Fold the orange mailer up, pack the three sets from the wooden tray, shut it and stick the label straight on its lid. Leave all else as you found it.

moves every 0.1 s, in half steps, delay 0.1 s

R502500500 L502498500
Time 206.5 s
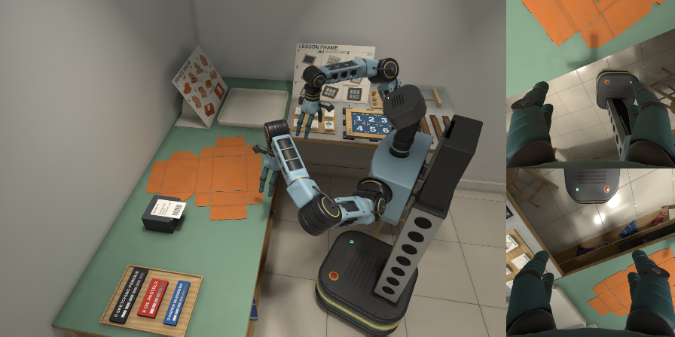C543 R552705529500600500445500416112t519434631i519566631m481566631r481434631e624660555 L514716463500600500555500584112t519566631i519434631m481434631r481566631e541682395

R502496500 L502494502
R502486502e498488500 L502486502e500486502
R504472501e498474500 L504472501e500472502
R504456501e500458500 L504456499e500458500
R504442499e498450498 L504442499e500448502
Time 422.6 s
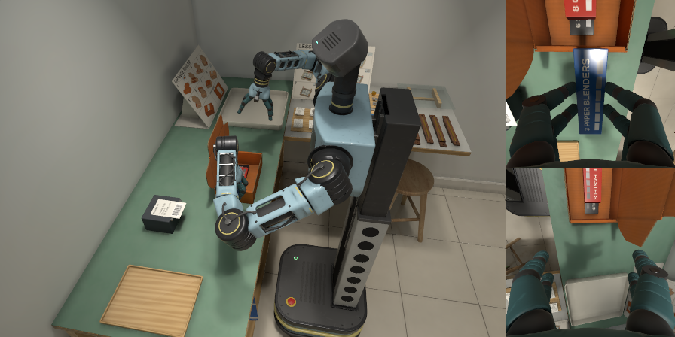C543 R497696543483598503403483518112t519434631i519566631m481566631r481434631e567661584 L475727461501600498598499482034t519525631i519474631m481475631r481525631e485683384

L526500658
L522502659
L510504658504500501500
L498508650
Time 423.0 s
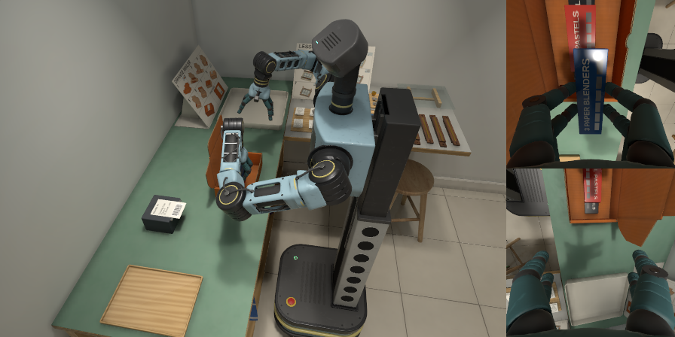C543 R498696543483598503403483518112t519434631i519566631m481566631r481434631e567661584 L479727487501600498598499482034t519525631i519474631m481475631r481525631e483683409

L495506608
L496504559
hold
hold
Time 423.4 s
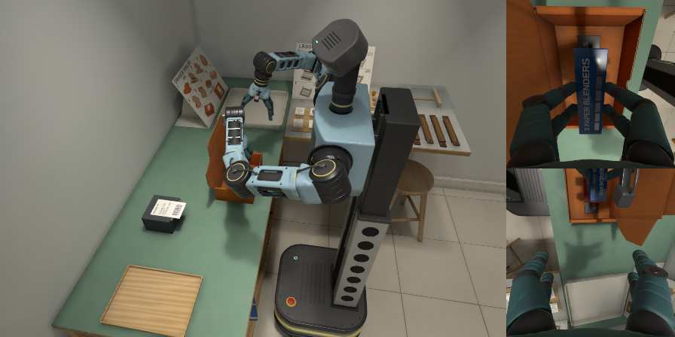C543 R498696544483598503403483518112t519434631i519566631m481566631r481434631e567661584 L479728504501600499598499482034t519525631i519475631m481475631r481525631e488680428

hold
hold
hold
hold
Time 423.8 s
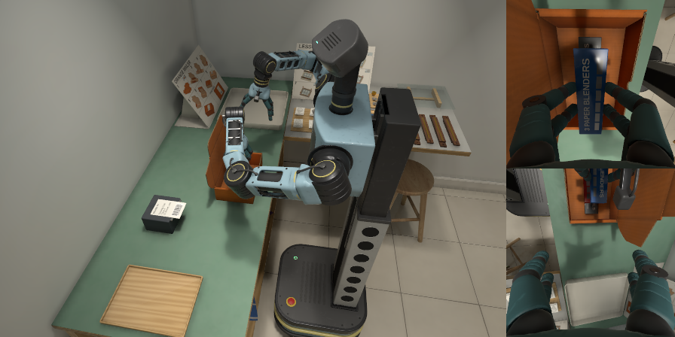C543 R497696543483598503403483518112t519434631i519566631m481566631r481434631e567661584 L479728504500600500598500482034t519525631i519475631m481475631r481525631e488680428

hold
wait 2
L501528496e502504500
L501558496
L501582496
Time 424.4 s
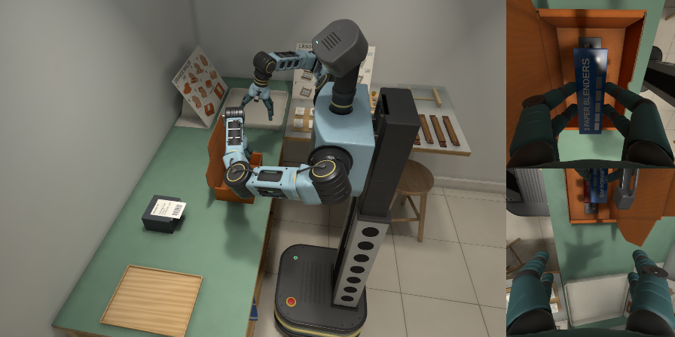C543 R498696543483598503403483518112t519434631i519566631m481566631r481434631e567661584 L479729504500600500598500482034t519525631i519475631m481475631r481525631e488681428

L502586498
L502572498
L502550498
L502530498
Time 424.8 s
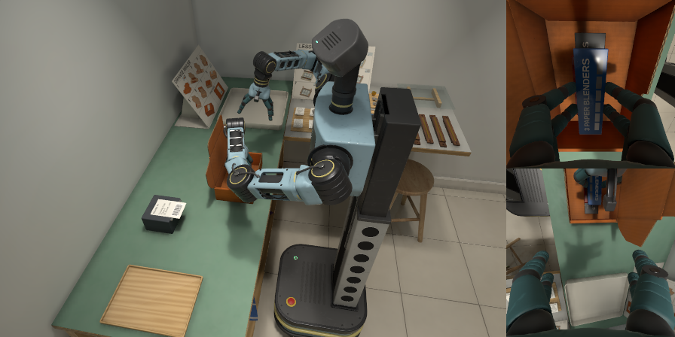C543 R497696543483598503403483518112t519434631i519566631m481566631r481434631e567661584 L479742504501600500598499482034t519525631i519474631m481475631r481525631e490685428

L501518496t500493498i500511497m500511497r500490497
Lt500498499i500504499m500504499r500496499
Lt500501500i500499500m500499500r500501500
L502500498t500503500i500497500m500497500r500503500
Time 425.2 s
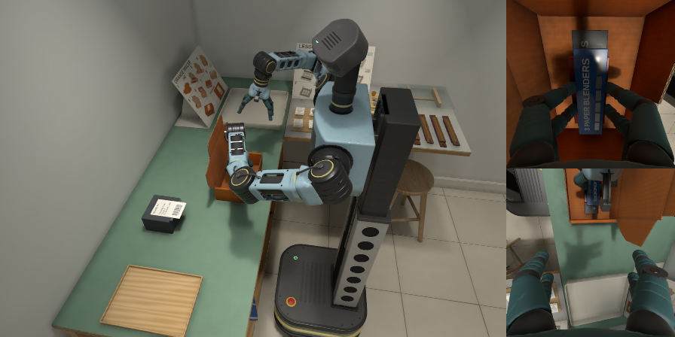C543 R498696543483598503403483518112t519434631i519566631m481566631r481434631e567661584 L479746504500600500598500482035t519526631i519474631m481474631r481526631e491687428

Lt500505500i500495500m500495500r500505500
Lt500510500i500490500m500490500r500510500
Lt500508500i500492500m500492500r500508500
Li500495500r500505500
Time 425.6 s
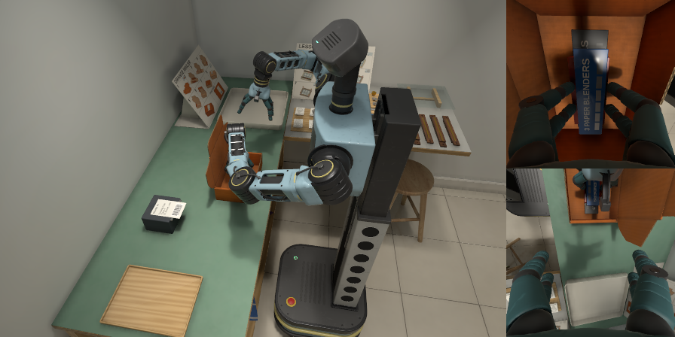C543 R498696543483598503403483518112t519434631i519566631m481566631r481434631e567661584 L479747504500600500598500482047t519532631i519469631m481469631r481531631e491687428

Lt500501500m500498500
hold
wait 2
R496498484503462495500t500512500i500488500m500488500r500512500 L502464498
R490498469505422493500 L502428498
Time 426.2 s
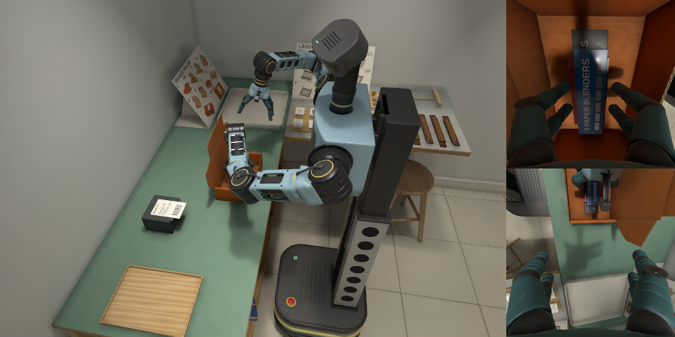C543 R498696543483598503403483518112t519434631i519566631m481566631r481434631e567661584 L479746504500600500598500482056t519536631i519464631m481464631r481536631e491687428

R484498458509392489500t500511500i500490500m500489500r500511500e430550487 L502398498
R481500452509378489500t500511499i500491499m500489499r500510499e427532486 L499390494500508500500t500494500i500506500m500506500r500494500e477456497
R481498452511374488500t500511500i500490500m500489500r500511500e427512486 L498406468500540500500t500488500i500512500m500512500r500488500e470460474
R481498450511374488500t500512500i500490500m500489500r500511500e427496486 L494426438500576500500t500488500i500512500m500512500r500488500e464466446
